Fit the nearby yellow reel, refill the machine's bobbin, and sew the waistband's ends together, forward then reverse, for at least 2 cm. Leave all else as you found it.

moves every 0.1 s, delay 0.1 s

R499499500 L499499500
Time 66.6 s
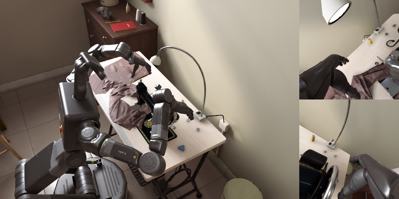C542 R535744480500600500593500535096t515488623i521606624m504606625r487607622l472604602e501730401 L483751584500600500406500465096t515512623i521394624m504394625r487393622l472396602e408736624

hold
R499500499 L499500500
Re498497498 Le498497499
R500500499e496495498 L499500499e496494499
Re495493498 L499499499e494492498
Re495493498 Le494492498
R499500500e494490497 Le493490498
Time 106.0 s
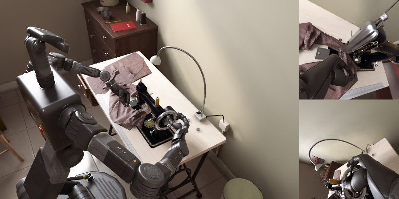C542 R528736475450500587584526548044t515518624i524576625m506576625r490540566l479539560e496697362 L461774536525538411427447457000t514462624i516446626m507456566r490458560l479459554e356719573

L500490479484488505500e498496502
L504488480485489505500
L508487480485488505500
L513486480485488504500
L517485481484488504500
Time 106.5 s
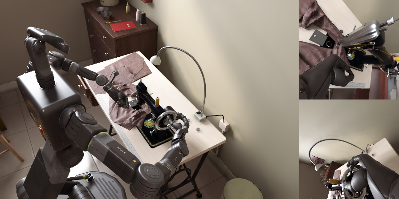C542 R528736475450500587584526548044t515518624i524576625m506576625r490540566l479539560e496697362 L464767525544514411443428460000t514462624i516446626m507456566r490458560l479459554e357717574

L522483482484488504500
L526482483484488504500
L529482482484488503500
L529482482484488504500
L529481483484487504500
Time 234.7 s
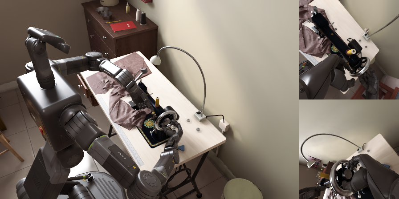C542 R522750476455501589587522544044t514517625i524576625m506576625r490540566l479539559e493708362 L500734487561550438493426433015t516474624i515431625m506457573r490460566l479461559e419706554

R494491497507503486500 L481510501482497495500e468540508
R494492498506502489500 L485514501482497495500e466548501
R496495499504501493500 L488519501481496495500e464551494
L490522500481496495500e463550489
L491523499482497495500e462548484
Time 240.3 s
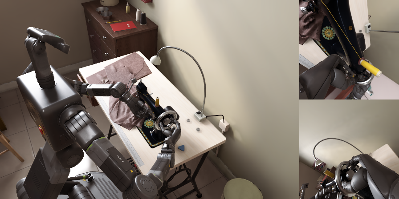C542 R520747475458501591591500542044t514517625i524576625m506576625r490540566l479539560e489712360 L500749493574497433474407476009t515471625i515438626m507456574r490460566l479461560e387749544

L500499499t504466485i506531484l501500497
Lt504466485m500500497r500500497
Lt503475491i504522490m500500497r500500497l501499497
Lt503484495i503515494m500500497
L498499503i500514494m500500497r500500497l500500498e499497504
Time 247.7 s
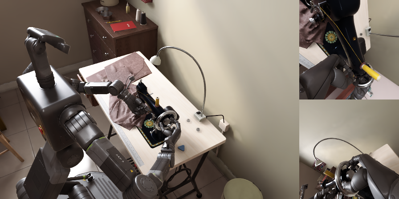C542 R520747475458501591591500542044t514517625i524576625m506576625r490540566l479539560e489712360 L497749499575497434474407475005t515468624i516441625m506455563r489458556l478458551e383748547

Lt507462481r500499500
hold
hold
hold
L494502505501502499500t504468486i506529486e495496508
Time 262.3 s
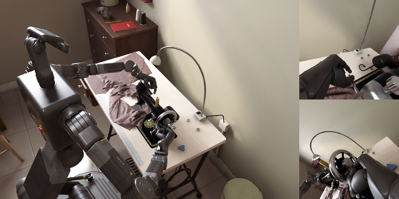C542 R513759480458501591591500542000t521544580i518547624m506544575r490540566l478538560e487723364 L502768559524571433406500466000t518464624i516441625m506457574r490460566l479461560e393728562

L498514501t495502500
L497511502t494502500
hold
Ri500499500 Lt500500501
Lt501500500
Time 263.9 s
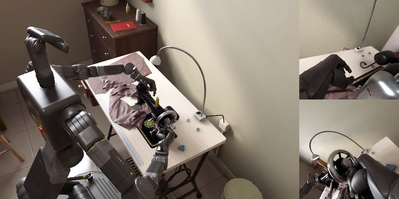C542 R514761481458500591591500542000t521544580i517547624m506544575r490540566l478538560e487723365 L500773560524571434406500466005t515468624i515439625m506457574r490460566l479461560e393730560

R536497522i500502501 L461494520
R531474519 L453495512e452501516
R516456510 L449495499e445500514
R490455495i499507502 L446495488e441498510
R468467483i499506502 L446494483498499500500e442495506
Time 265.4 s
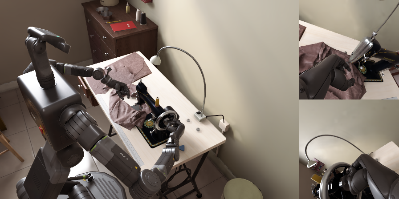C542 R525750488458501591591500542000t521544580i517548625m506544575r490540566l478538560e493721370 L460769547543550425428469438013t515473624i515434625m506457574r490460566l479461560e343726568

R460492478i499503501 L498499485487486505500
R463517480 L498499485487486505500
R482539490i499501500 L498500485487486506500
R504546503i500498499 L499500486487486506500
R526536515 L500501486486486506500
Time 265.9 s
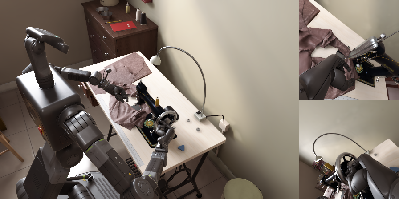C542 R513756480458500591591500542000t521544580i517548624m506544575r490540566l478538560e487721363 L459768540556539427446450432013t515473624i515434625m506457574r490460566l479461560e341729565

R540511523i499503501 L501500486487486505500
R536481521i499504501 L501500485487486505500
R522461513i499505502 L502501482487486505500
R496456499i499504501 L503501479487487506500
R474464486i500499500 L504501476487487506500
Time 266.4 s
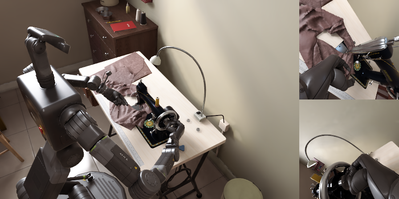C542 R526750488458501591591500542000t521544580i517551625m506544575r490540566l478538560e493721370 L461769531571528436470429436013t515473624i515434625m506457574r490460566l479461560e341741556

R461490479 L506501474487486505500
R461515479i501494498 L508502472487486505500e515527474
R478538489i501492497 L510503470487486505500e519527471
R500547501 L513504469487486506500e522527468
R525534515i500497499 L518507467488487506500e527528460
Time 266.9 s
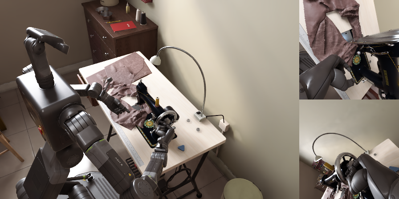C542 R513756480458501591591500542000t521544580i517547624m506544575r490540566l478538560e486721362 L465770518582522448490415448013t515473624i515434625m506457574r490460566l479461560e347752545

R538513523i499503501 L525511465489488505500e531531444
R536485522i499503501 L533516466492491503500e534529433
R523463514i499504502 L538520469495495502500e536519444
R499455501 L541522471e537508462
R476461490i500502501 L540522474e537502474
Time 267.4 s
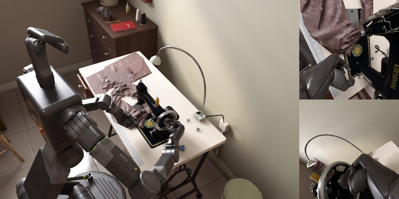C542 R527753488458500591591500542000t521544580i518544623m506544575r490540566l478538560e493724373 L481777501588521458503408461013t515473624i515434625m506457574r490460566l479461560e363765519

R461486481i500499500 L535516478e533499481
R460511480i500498499 L529510483e529498486
R476535488 L523504487e523498490
R497546500i501495498 L517502491
R522537513 L509501497
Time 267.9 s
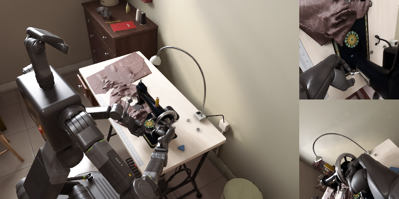C542 R513755480458500591591500542000t521544580i518545623m506544575r490540566l478538560e486721362 L497784491588520458503408461013t515473624i515434625m506457574r490460566l479461560e379765509

R537517522i500497499
R537487523i500502501 L500500502
R524465516i499507503
R501453503i498509504
R479455491i498507503
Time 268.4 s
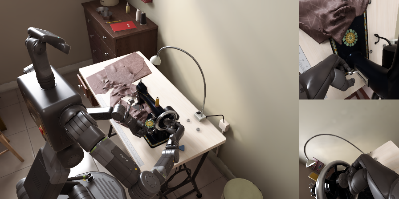C542 R526751488458500591591500542000t521544580i518544623m506544575r490540566l478538560e493722371 L499784490588521458503408461013t515473624i515433625m506457574r490460566l479461560e381765508

R467477484i499505502
R468496483i500502501 L499499500
R477508487
R486510493i500498499
R494506498i500497499
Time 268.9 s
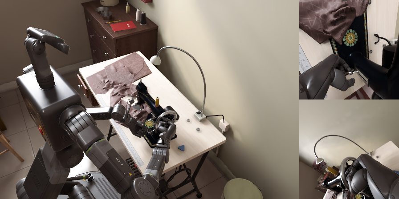C542 R514748481458501591591500542000t521544580i517550625m506544575r490540566l478538560e487719362 L499784490588521458503408461013t515473624i515433625m506457574r490460566l479461560e381765508

hold
Ri500498499
hold
Ri500497499
hold
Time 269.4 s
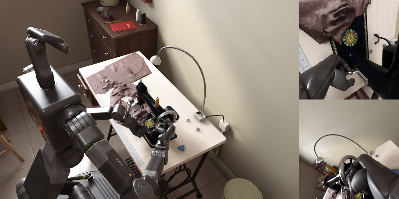C542 R513749481458501591591500542000t521544580i517549625m506544575r490540566l478538560e487719361 L499784490588521458503408461013t515473624i515433625m506457574r490460566l479461560e381765508

Ri501496499
Ri500497499 L500500501
Ri500498499
hold
hold
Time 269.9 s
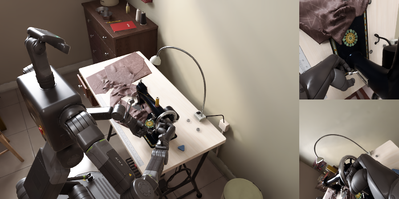C542 R513749481458501591591500542000t521544580i517547624m506544575r490540566l478538560e487719361 L499784491588521458503408461013t515473624i515433625m506457574r490460566l479461560e381765508

R495510498i500501500
R493522497i500501500
R502536502
R517538511
R532522519i500501500
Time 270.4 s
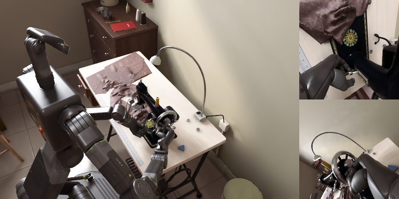C542 R514758481458500591591500542000t521544580i518545623m506544575r490540566l478538560e486723363 L499784490588521458503408461013t515473624i515433625m506457574r490460566l479461560e381765508

R539498523
R530471518
R513454509
R486457495i499504501
R467470484
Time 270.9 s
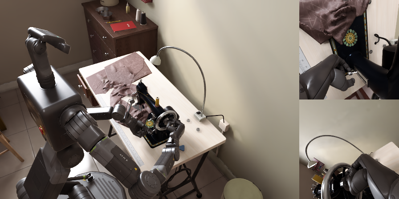C542 R526751488458500591591500542000t521543581i518544623m506544575r490540566l478538560e492723372 L499784491588521458503408461013t515473624i515433625m506457574r490460566l479461560e381765508

R460499479i499504502
R466523482i499505502
R486541493
R508545506
R529531518i499500500
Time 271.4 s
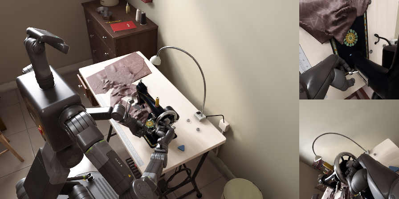C542 R513757480458500591591500542000t521544580i517549625m506544575r490540566l478538560e486723363 L499784490588521458503408461013t515473624i515433625m506457574r490460566l479461560e381765508

R540505524i499500500
R534477520i499500500
R517459511i499503501
R492456497i500502501
R471466485
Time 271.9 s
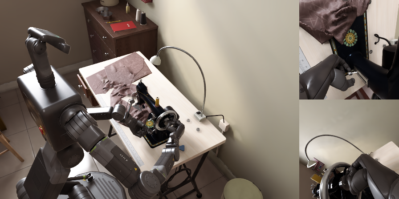C542 R526752488458500591591500542000t521544580i517549625m506544575r490540566l478538560e492724372 L499784491588521458503408461013t515473624i515433625m506457574r490460566l479461560e381765508

R460493479
R462517480i500498499
R481538491i500496499
R503546503
R526534516
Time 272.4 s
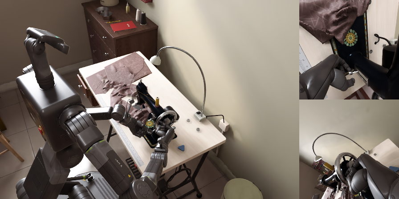C542 R513756480458500591591500542000t521544580i517546624m506544575r490540566l478538560e485722362 L499784490588521458503408461013t515473624i515433625m506457574r490460566l479461560e381765508

R538512523
R536482522
R522462514
R498455500i499505502
R476462488i499504501
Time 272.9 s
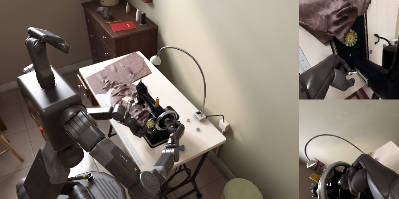C542 R527753488458500591591500542000t521544580i517547624m506544575r490540566l478538560e492725372 L499784491588521458503408461013t515473624i515433625m506457574r490460566l479461560e381765508

R462488480
R460512479
R476534488
R496545499i500499500
R521537513
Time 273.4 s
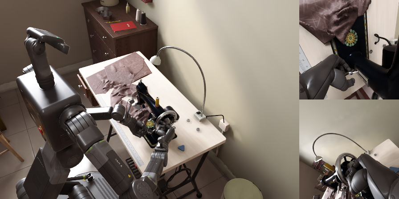C542 R513755480458500591591500542000t521544580i517547624m506544575r490540566l478538560e485722362 L499784490588521458503408461013t515473624i515433625m506457574r490460566l479461560e381765508

R536519522
R537488523i499503501
R527466516i499506502
R504455503i499505502
R481458491i499504501
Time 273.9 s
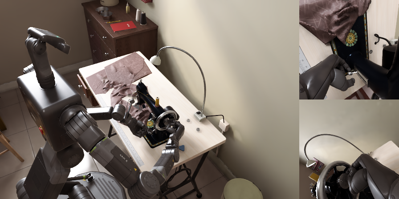C542 R527754488458500591591500542000t521544580i517548625m506544575r490540566l478538560e492726373 L499784491588521458503408461013t515473624i515433625m506457574r490460566l479461560e381765508

R468477484
R468494483i500501500
R476505488
R486508494i500497499
R494505498i500496499
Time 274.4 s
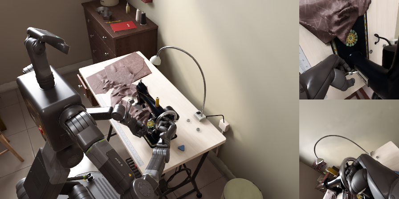C542 R514747481458501591591500542000t521544580i516553626m506544575r490540566l478538560e487720362 L499784490588521458503408461013t515473624i515433625m506457574r490460566l479461560e381765508

Ri501496499
Ri501495499
Ri501495498
Ri500497499
hold
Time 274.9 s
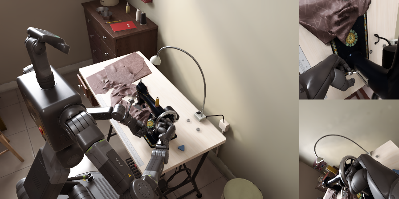C542 R514748481458500591591500542000t521544580i517549625m506544575r490540566l478538560e486720361 L499784491588521458503408461013t515473624i515433625m506457574r490460566l479461560e381765508

Ri500501500
Ri500499500
L502500500e504498503
Ri499500500 L504499498e506497505
Ri501497499 L501492497e504498504
Ri501496499 L495484497
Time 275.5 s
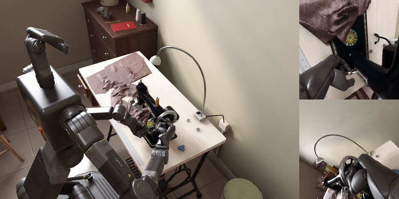C542 R513748481458501591591500542000t521544580i517549625m506544575r490540566l478538560e486720361 L500784490588521458503408461013t515473624i515433625m506457574r490460566l479461560e382764509

L492479497
L493475497
Ri500498499 L495473498i501508498
L497472500i501510498e507498503
L499475501i502511498e510496510
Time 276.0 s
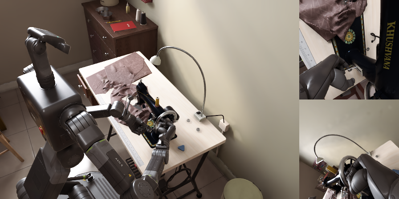C542 R514748481458501591591500542000t521544580i518547624m506544575r490540566l478538560e486720361 L498775488588521458503408461017t515473624i514426626m506457574r490460566l479461560e382764509

L501479502i502512498e510496510
L501487502i502513498
Li502513497
Li502513497
Ri499501500 Li502513497
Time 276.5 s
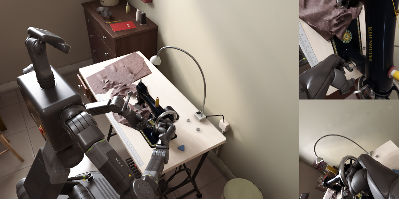C542 R514748481458501591591500542000t521544580i518545624m506544575r490540566l478538560e486720361 L498767488588521458503408461015t515473624i515430626m506457574r490460566l479461560e385763512

hold
R496505499 Li502513497
R492514497i499502501
R496528499i499501500 Li502514497
R508540505i499502501
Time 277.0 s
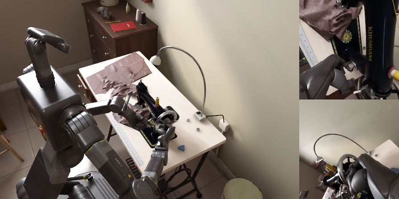C542 R512752480458500591591500542000t521544580i517546624m506544575r490540566l478538560e485721361 L498767488588521458503408461014t515473624i515431625m506457574r490460566l479461560e385763512

R524534514
R537514522i499503501 Li503514497
R536485522i499503501
R523462515i499503501
R501454502i499504501
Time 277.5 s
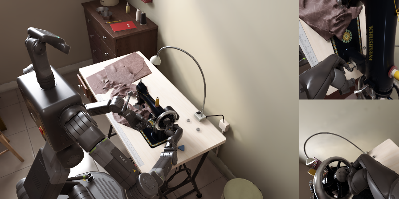C542 R526758488458500591591500542000t521544580i517546624m506544575r490540566l478538560e490728373 L498768488588521458503408461014t515473624i515433626m506457574r490460566l479461560e385763512

R476460488i499504501
R462484480i499502501
R460512479
R475533488i500495499 Li502513496
R496546500i500496499
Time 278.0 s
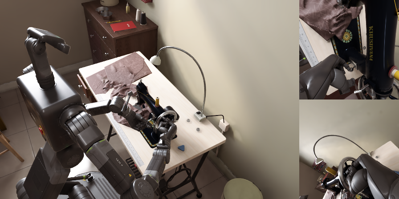C542 R514750481458501591591500542000t521544580i516553626m506544575r490540566l478538560e487721362 L498768488588521458503408461014t515473624i515433626m506457574r490460566l479461560e385763512

R519539512i500496499 Li502514496
R536517522
R536490523
R525465516
R503455504
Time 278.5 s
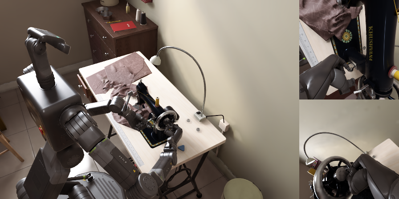C542 R525759487458500591591500542000t521544580i518544623m506544575r490540566l478538560e490728372 L498768488588521458503408461014t515473624i515433625m506457574r490460566l479461560e385763512

R480458490i499504501
R463481481i499502501
R459508478i499500500
R472531486i501495498
R492546498i501494498
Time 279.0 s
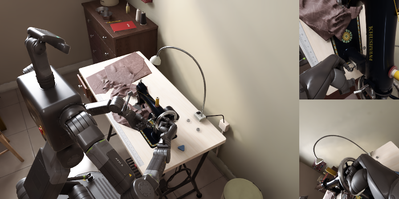C542 R513751480458500591591500542000t521544580i517551625m506544575r490540566l478538560e485722362 L498768488588521458503408461014t515473624i515433625m506457574r490460566l479461560e385763512

R516541511i500498499
R535521521i500501501
R538493523
R528468517i499502501
R506456506i499504501 Li503514496
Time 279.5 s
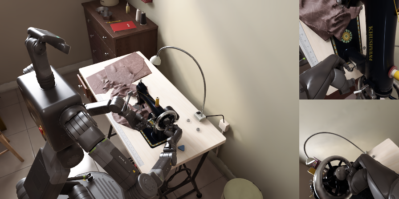C542 R525759487458500591591500542000t521544580i518544623m506544575r490540566l478538560e490728372 L498768488588521458503408461013t515473624i515433625m506457574r490460566l479461560e385763512

R482457492i499505501
R464477482i499502501
R459504478i499501501
R470528485i500499500
R489545496i500498499
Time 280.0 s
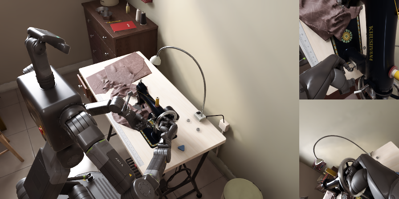C542 R515749481458501591591500542000t521544580i516553626m506544575r490540566l478538560e487721362 L498768488588521458503408461013t515473624i515433625m506457574r490460566l479461560e385763512

R512543509i500497498
R532526520
R538497523
R530471518i499505502
R510457508i499506502 Li502514496
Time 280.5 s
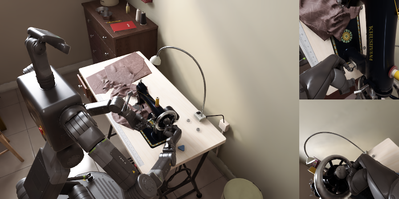C542 R525760487458500591591500542000t521543580i518544623m506544575r490540566l478538560e489728372 L498768488588521458503408461013t515473624i515433625m506457574r490460566l479461560e385763512

R485456493i499503501
R467474483i500502501
R459500478
R467525483
R486543494i500498499
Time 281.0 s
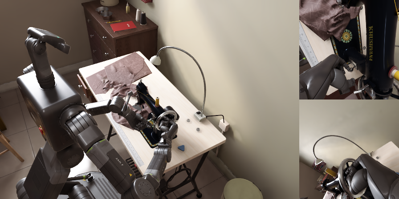C542 R515749481458501591591500542000t521544580i517554626m506544575r490540566l478538560e487721363 L498768488588521458503408461013t515473624i515433625m506457574r490460566l479461560e385763512

R510543507
R531529519i499500500
R539501524i499503501
R532474520i499503501
R513458509i499503501
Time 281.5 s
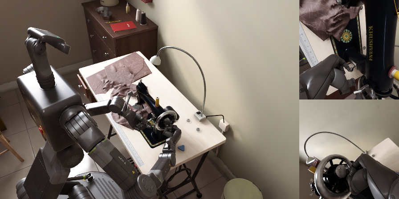C542 R524760487458500591591500542000t521544580i518546624m506544575r490540566l478538560e489729372 L498768488588521458503408461013t515473624i515433625m506457574r490460566l479461560e385763512

R489455495i499502501
R469471484i499502501
R458496478
R465522482i500496499
R482543492i501495498
